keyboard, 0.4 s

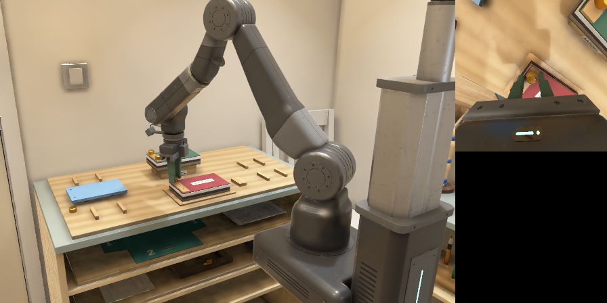R -166 482 1217, 1 100 0, 33 0 94, 30. Base. Camera 550, 0 31 95, 100 -1 0

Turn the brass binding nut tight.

> w1 q31
